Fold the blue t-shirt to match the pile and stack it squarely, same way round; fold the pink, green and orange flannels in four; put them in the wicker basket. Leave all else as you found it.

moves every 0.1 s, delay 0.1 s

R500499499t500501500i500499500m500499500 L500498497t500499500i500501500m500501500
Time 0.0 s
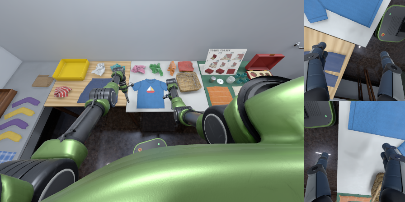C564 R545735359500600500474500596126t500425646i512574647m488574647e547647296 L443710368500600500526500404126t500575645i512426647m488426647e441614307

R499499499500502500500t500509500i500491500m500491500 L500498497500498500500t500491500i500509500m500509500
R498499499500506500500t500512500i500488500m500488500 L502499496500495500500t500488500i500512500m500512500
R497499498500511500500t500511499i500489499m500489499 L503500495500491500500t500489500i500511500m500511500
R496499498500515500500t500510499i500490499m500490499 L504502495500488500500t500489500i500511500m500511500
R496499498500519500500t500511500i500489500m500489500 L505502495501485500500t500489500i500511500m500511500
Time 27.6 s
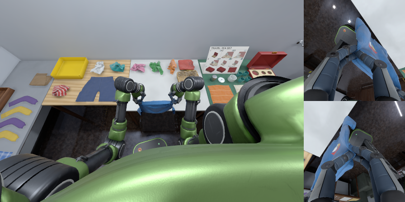C564 R539663327500599486573490432000t500491644i512502646m488502646e549655251 L480664326500599486573509567000t500508645i512499646m488498646e449653252

hold
R500500499
hold
hold
hold
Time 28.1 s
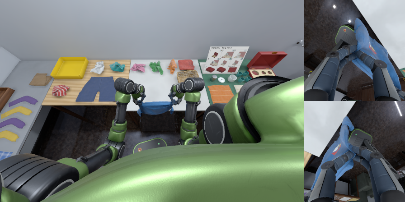C564 R539664326500599485573490432000t500491644i512502646m488502646e549655251 L480664326500599486574509567000t500508645i512499646m488498646e448653251

hold
L499499499
hold
hold
hold
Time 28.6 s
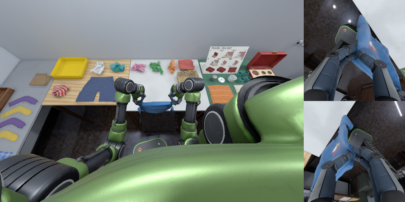C564 R539664326500599485573490432000t500491644i512502646m488502646e549655251 L479664326500599486574509567000t500508645i512499646m488498646e448653251

hold
hold
hold
hold
hold
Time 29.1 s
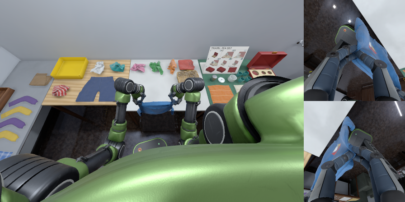C564 R539664326500599485573490432000t500491644i512502646m488502646e549655251 L479664326500599486574509567000t500508645i512499646m488498646e448653251

hold
hold
hold
hold
hold
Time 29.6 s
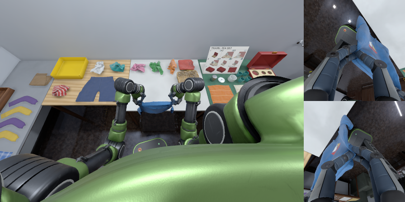C564 R539664326500599485573490432000t500491644i512502646m488502646e549655251 L479664326500599486574509567000t500508645i512499646m488498646e448653251

hold
R500501499 L500501499
R500505499e500505500 L500505499e500505500
R500512499e500512500 L500512499e500512500
R500519498e500520501 L500519498e500520500
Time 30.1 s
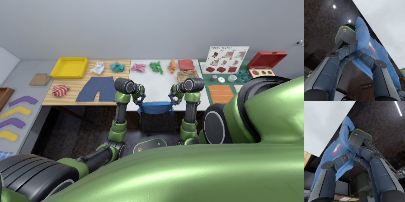C564 R539664326500599485573490432000t500491644i512502646m488502646e549655250 L480664326500599486574509567000t500508645i512499646m488498646e448653251

R499525499e500525499 L500526498e500525499
R499531499e500526497 L499531499e499527497
R500531499e500526497 L499531499e499527498
R500528499e500526498 L499528499e499527499
R500526499e500526500 L500526499e500526500
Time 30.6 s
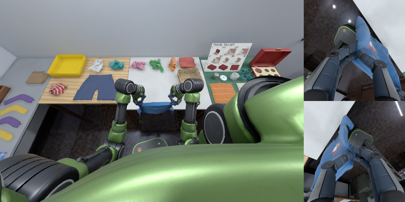C564 R539666326500599485573490432000t500491644i512502646m488502646e549655249 L479666326500599486574510567000t500508645i512499646m488498646e448653250

R500524499e500526501 L500524499e500526501
R500525499e500526501 L500525499e500526501
R500525499e500526501 L500525499e500526500
R500524499e500526501 L500524499e500526501
R500524498e500526501 L500524499e500526500
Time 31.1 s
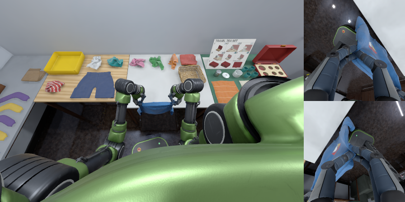C564 R539666326500599485573490432000t500491644i512502646m488502646e549655249 L479666326500599486574509567000t500508645i512499646m488498646e448653250

R500524498e500526501 L500524499e500526501
R500525499e500526501 L499525499e500526500
R500525499e500526501 L499525499e500526500
R500525499e500526501 L499525499e500526500
R500525499e500526501 L500525499e500526500
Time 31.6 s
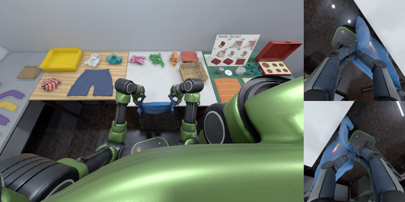C564 R539665326500599485573490432000t500491644i512502646m488502646e549655249 L479666326500599486574509567000t500508645i512499646m488498646e448653250

R500523499e500526502 L500523499e500526501
R499518499e500526505 L500518499e501525503
R499510499e500518505 Le501517503
L500504499
hold
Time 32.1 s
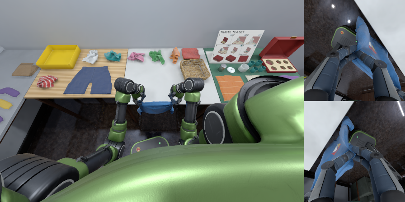C564 R539663326500599486573490432000t500491644i512502646m488502646e549655251 L480663326500599486573509567000t500508645i512499646m488498646e448653251

hold
hold
hold
R500501503 L499500503
R500501509 L499501508
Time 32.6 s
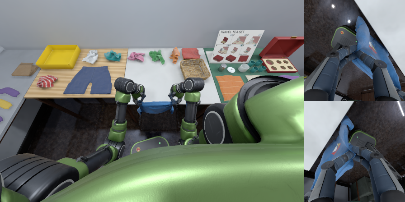C564 R539664326500599485573490432000t500491644i512502646m488502646e549655251 L480664326500599486574509567000t500508645i512499646m488498646e448653251

R500501516 L499501515
R500502521 L500502521500499500500
R500503525500501500500 L500502526
R500503527 L500503528
R500504528 L500504528501499500500
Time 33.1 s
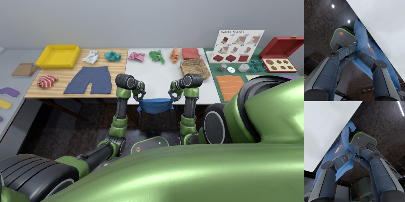C564 R539665335500599485572490431000t500491644i512502646m488502646e550655259 L480665335500599486573510568000t500508645i512499646m488498646e450651258

R500504529501501499500 L500504528501499500500
R500505529 L499505528
R500505528501501500500 L499504529501499500500
R500505528501501500500 L499505528
R500505528 L499506528500498500500
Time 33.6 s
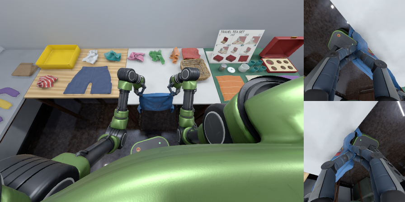C564 R539667348500599485571490430000t500491644i512502646m488502646e550655269 L480667347500599486572509569000t500508645i512499646m488498646e451647267

R500506528500502500500 L500506528
R499506528 L500506528
R499506528500502500500 L500506527501499500500
R499507527 L499507527501498500500
R500508527501502499500 L499508527
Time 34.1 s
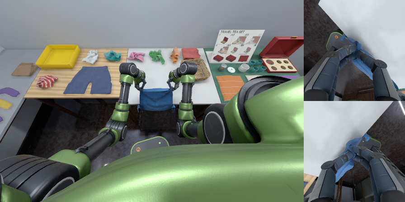C564 R539670360499599485570490429000t500491644i512502646m488502646e550653279 L480670359500599486571510570000t500508645i512499646m488498646e452643275

R500508527 L499508527501498501500
R500509527501502499500 L499508527501498501500
R499509527501502500500 L499509527
R499510526 L500510527501498500500
R500510526501502500500 L500510527501498500500
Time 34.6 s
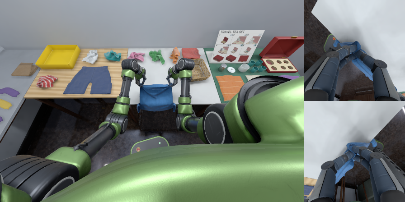C564 R539674372500599485568489427000t500491644i512502646m488502646e550651287 L480674371500599486569510572000t500508645i512499646m488498646e453638284

R500511526500502499500 L499511526500498500500
R500512526500502499500 L499511526500498500500
R499512527501502499500 L499512526501498500500
R499512526501502500500 L500512526501498500500
R500512525501502500500 L500512525501498500500
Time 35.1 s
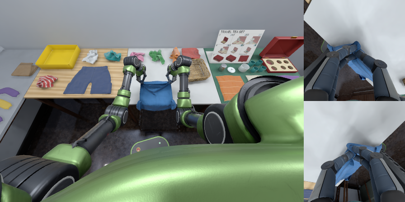C564 R539680383500599485565489425000t500491644i512502646m488502646e550648295 L480679383500599486566511574000t500508645i512499646m488498646e454630292

R500511522 L500511523501498500500
R500510518 L499509518
R499507514501501500500 L499507514501499500500
R499504508 L499504508
hold
